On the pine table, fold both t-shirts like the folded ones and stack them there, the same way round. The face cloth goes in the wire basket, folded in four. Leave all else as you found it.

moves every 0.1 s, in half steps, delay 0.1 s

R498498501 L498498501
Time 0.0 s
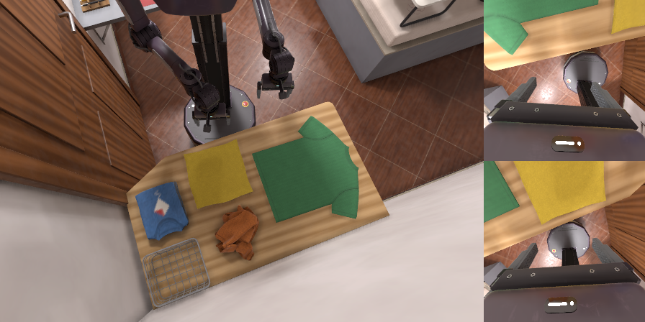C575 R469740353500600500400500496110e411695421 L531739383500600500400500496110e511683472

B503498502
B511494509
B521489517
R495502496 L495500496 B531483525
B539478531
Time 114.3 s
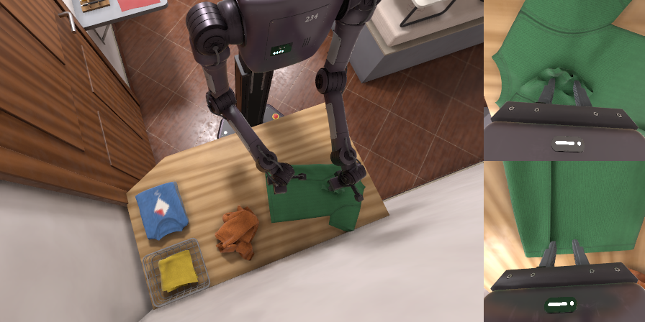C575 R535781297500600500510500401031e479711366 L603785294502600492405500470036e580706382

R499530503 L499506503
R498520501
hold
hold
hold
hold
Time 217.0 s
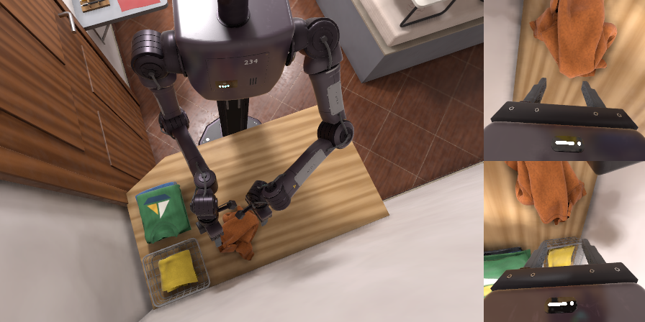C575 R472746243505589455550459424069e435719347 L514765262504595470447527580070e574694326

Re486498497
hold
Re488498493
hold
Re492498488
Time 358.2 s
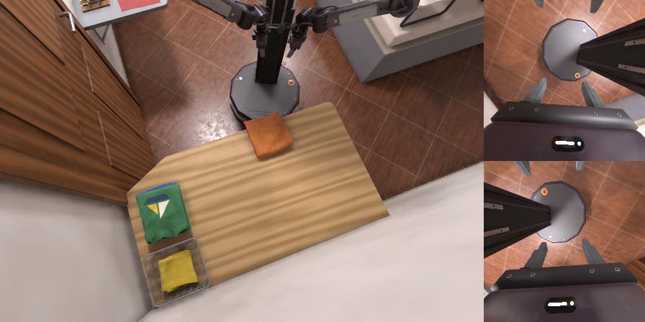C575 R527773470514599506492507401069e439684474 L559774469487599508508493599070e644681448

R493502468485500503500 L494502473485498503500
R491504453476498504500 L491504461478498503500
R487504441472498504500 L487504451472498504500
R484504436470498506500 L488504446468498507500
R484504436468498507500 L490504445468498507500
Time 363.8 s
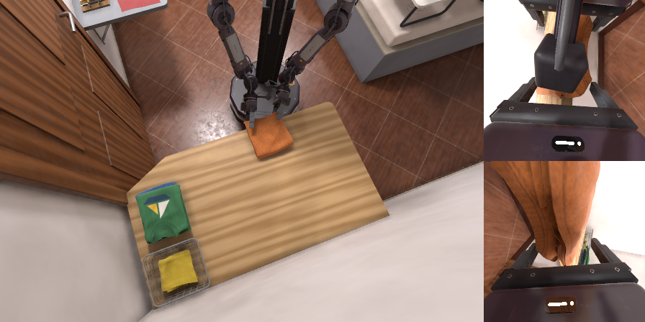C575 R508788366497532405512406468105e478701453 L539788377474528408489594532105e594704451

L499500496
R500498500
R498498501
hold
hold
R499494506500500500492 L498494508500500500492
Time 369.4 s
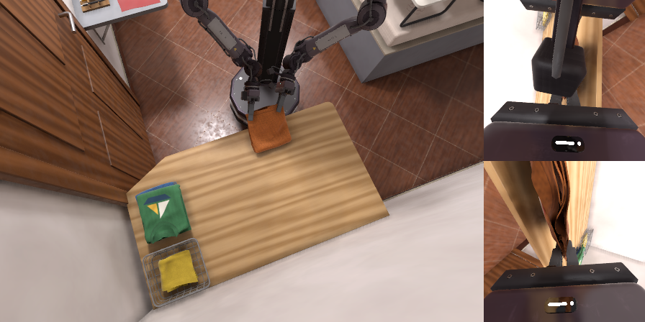C575 R508761366494549413517415451007e455677444 L539761377473544414482585549008e618684437

R503456491512500504500 L505456489513500506500e538468477
R504454488511500502500 L504454488511500505500
R505454489511500502500 L504454488509500503500
R505452489509500503500 L505454489509500503500
R505454489511500505500 L505454489511500505500
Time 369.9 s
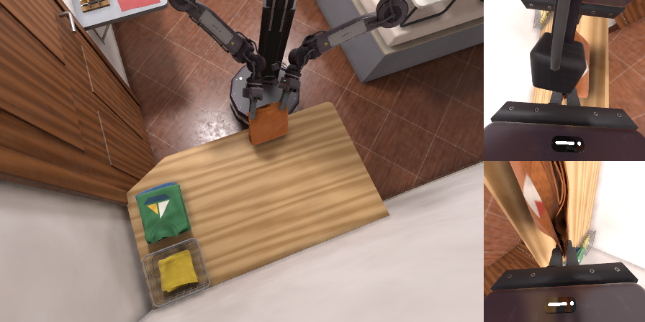C575 R509749362493559419520422441007e447670443 L540749373470552420479578559008e629676432

R506454487511500505500 L505454489511500505500
R504454488509500503500 L506452487509500503500
R504452488509500503500 L506452487509500503500
R507452488511500502500 L506452487511500505500
R506452487511500502500 L506452487512500504500e526474495
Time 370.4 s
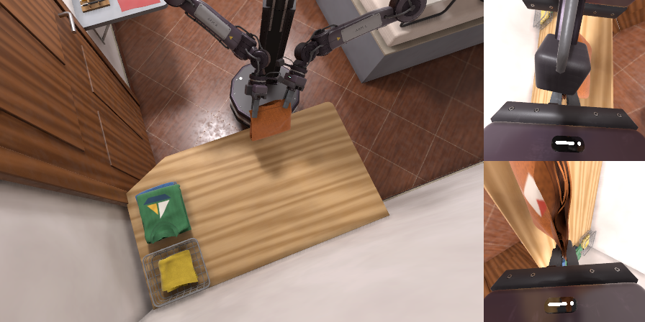C575 R510736358490566425523428434007e444668444 L541736369468558425477572566008e638670432

R506452487509500503500 L506452487511500502500
R507452486509500503500 L506452484509500503500
R506450484511500505500 L506452484509500503500
R506450484511500505500 L507450486511500505500
R506452484509500503500 L507452486511502505500
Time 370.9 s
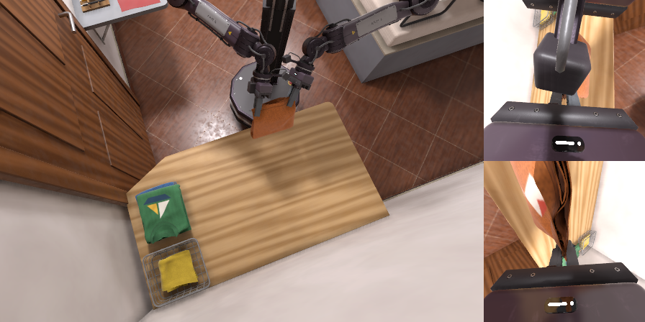C575 R512723354488572432525436428007e448674447 L543723364467564431474564572008e644664432

R504462488508502502500 L505462489508502502500
R503472493506502501500 L503472493506500501500
R501484497 L501484497
R498494501501500502500 L500494500503500501500
hold
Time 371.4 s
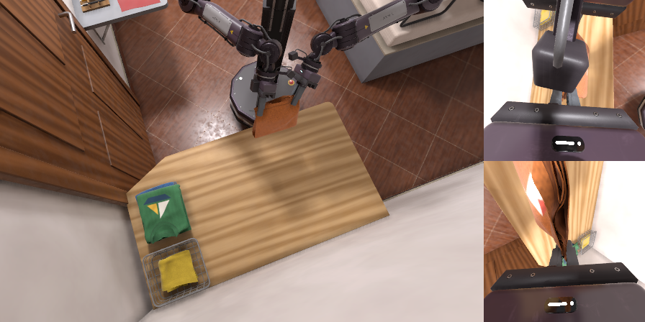C575 R513714350487576437526441424007e456680447 L545714361465567435473559576008e646662431

hold
hold
hold
R498498501
R497498502
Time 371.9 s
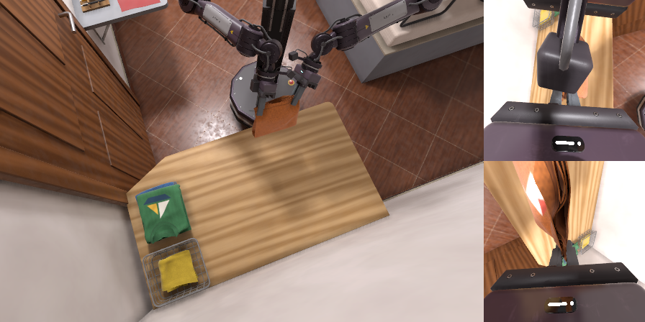C575 R513714351486576437526441423007e456680447 L545714361464568436473558577008e645662431

hold
hold
hold
hold
hold
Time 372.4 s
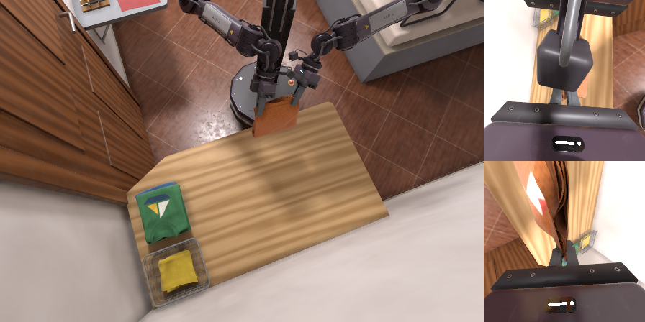C575 R513714350486576437526441423007e456680447 L545714361464568436473558577008e645662431

hold
hold
hold
hold
Re507508507
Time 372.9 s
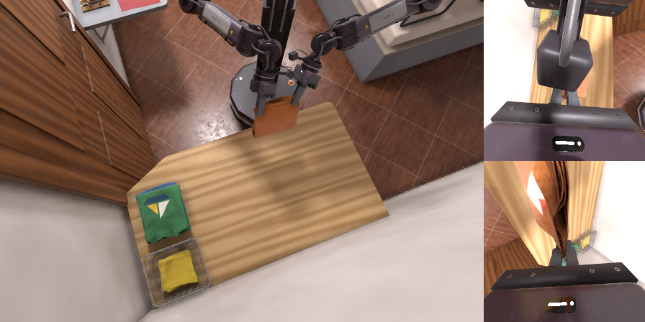C575 R513714350486576437526441423007e456680447 L545714361464568436473558577008e645662431

Re514516517
Re517518518
Re517516515
Re519516514
Re522514512
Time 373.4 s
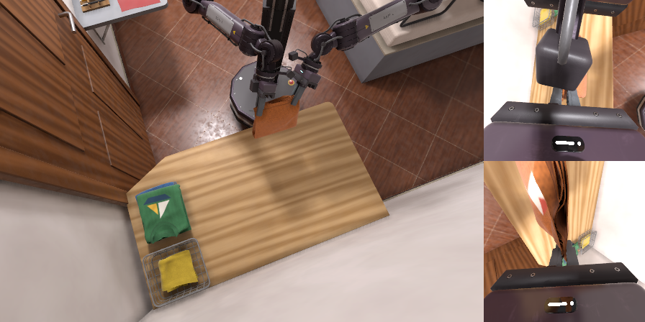C575 R513714350486576437526441423007e459683451 L545714361464568436473558577008e645662431

Re523514509
Re526514507
Re529514507
Re533512507
Re538512506
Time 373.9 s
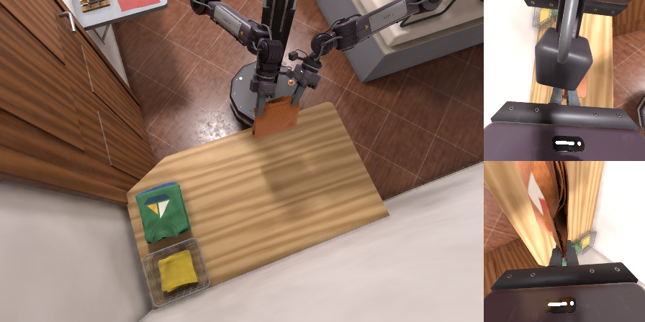C575 R513714350487576437526441423007e465687454 L545714361464568436473558577008e645662431

Re542512506
Re538510503
hold
hold
hold
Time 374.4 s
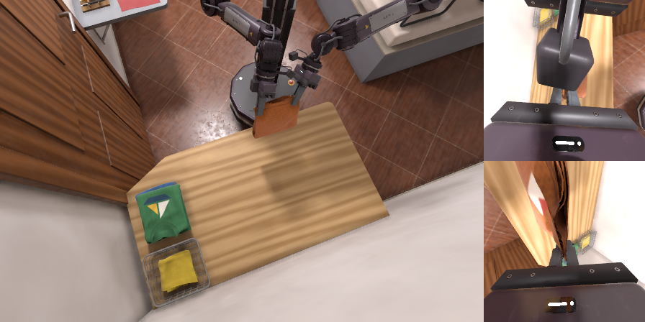C575 R513714351486576437526441423007e474690456 L545714361464568436473558577008e645662431

hold
hold
hold
hold
B502499500
B506496500
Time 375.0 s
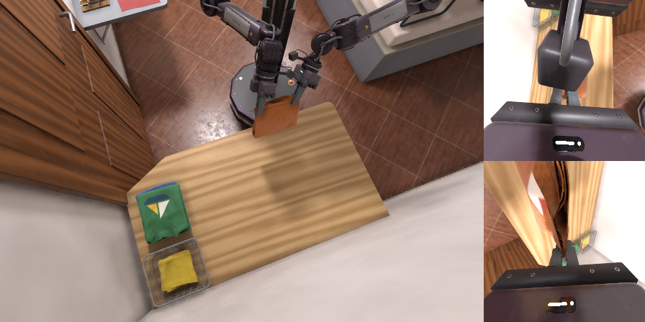C575 R513714350486576437526441423007e473690456 L545714361464568436473558577008e645662431

B511492500
B516489499
B521486499
B526483499
B530481499
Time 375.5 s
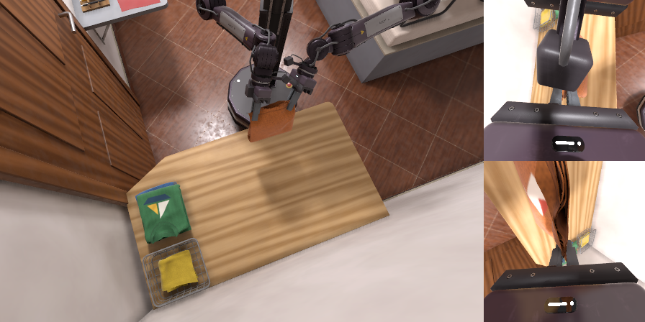C575 R508714344486576437526441423007e468690450 L539714355464568436473558577008e640662424

B534478499
B537475499
B540473499
B543472498
B546470498
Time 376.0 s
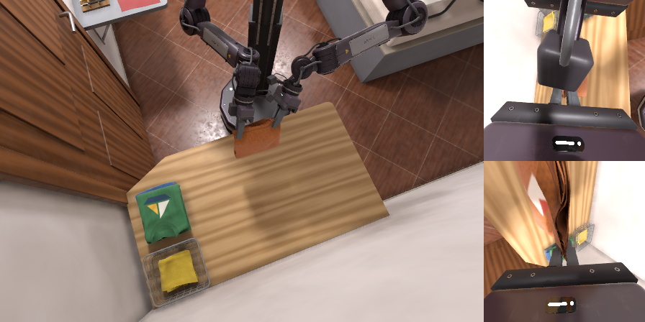C575 R493714326486576437526441423007e453690432 L524714337464568436473558577008e625662406

B548468499
B549467499
B550467498
B551466498
B551466498
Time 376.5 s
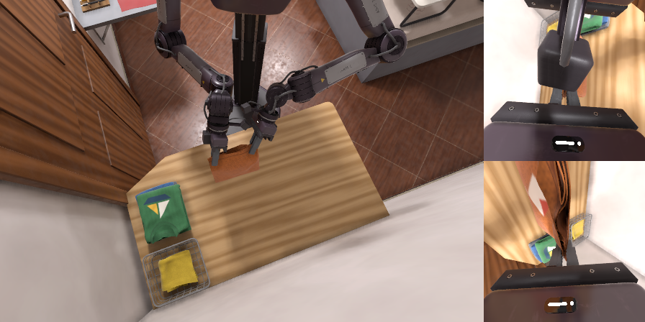C575 R471714301485576437525441423007e433690408 L503714312464568436474558577008e604662381

B551466498
B550467498
B548468499
B547469499
B545471499
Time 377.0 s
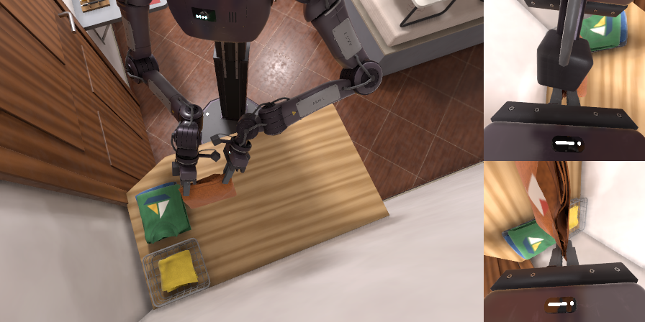C575 R448714276485576437525441423007e411690382 L480714286463568436474558577008e582662354

B542473498
B538474498
B535476499
B531479499
B527482499
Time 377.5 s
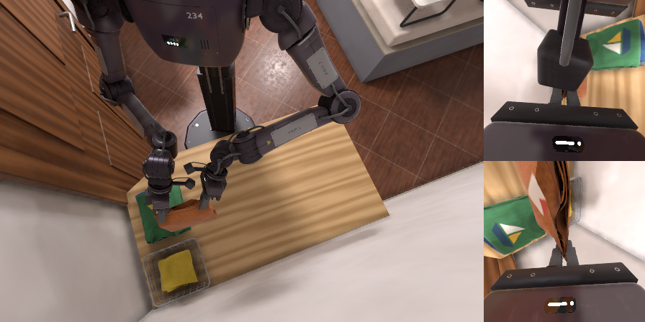C575 R430714255485576437525441423007e393690362 L462714265463568437475558577008e565662333

B523485499
B518488500
B513492500
B508495500
hold
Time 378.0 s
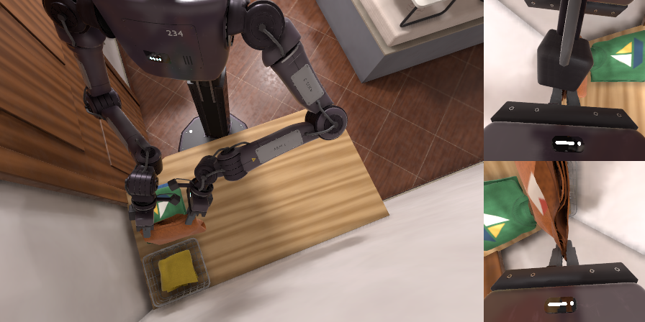C575 R421714245485576437524441423007e384690351 L452714254463568437475558577008e556662322

hold
L501498504
hold
hold
hold
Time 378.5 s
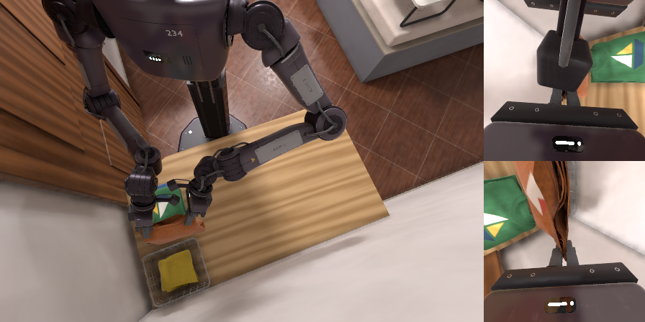C575 R421714245484576437524441423007e383690351 L452714255463568437475558577008e555662322

hold
hold
hold
hold
hold
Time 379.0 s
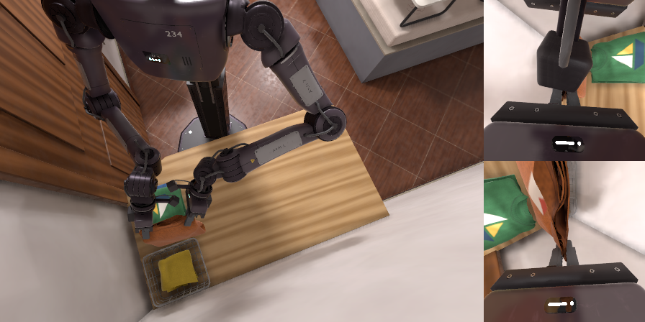C575 R420714244485576437524441423007e383690351 L452714254463568437475558577008e555662321

hold
hold
hold
hold
hold
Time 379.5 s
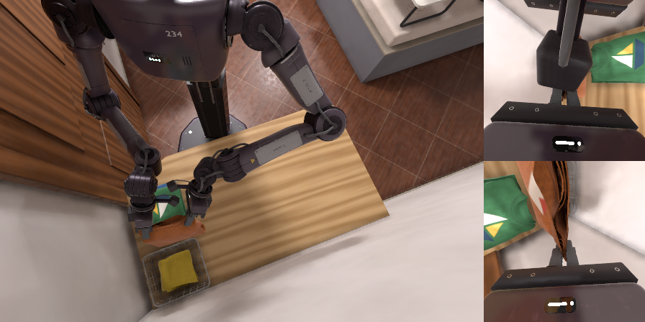C575 R420714244485576437524441423007e383690351 L452714254463568437475558577008e555662321

hold
hold
hold
hold
hold
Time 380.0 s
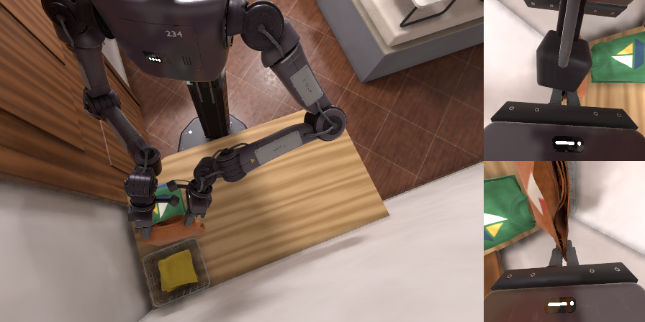C575 R420714244485576437524441423007e383690351 L452714254463568437475558577008e555662321

hold
hold
hold
hold
R493498512 L492498510
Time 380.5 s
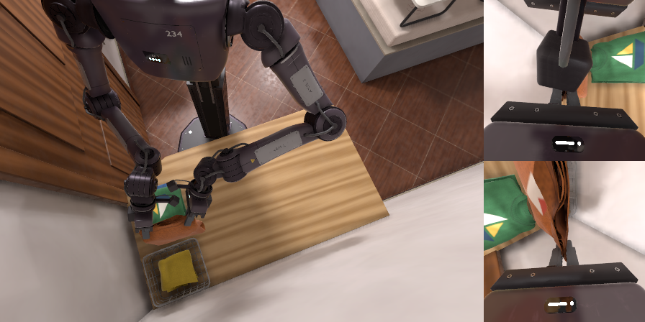C575 R420714244485576437524441423007e383690351 L452714254463568437475558577008e555662321

R484498520 L484498520
R477500530503500501500 L476500533503500501500
R472500538504498502500 L469500540
R470500542 L467500544503498501500
R470502542503500501500 L468502543503498501500
